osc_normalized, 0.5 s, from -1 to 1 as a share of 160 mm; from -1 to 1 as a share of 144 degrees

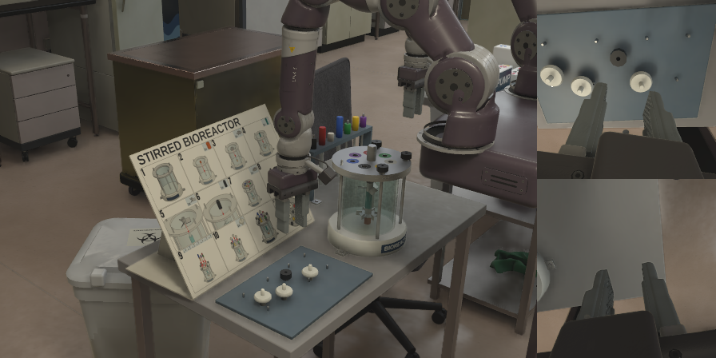R 414 -315 233, 0 0 -100, -1 -100 0, 30. L 365 254 140, 0 0 -100, -21 -98 0, 37. Base. Camera -407 1241 782, 59 -70 -40, -76 -65 0

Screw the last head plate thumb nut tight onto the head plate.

[0.001, 0.002, 0.000, 0.000, 0.000, 0.000, 0.36, 0.012, 0.051, -0.370, -0.001, -0.001, 0.038, 0.21, 0.000, 0.000, 0.000]
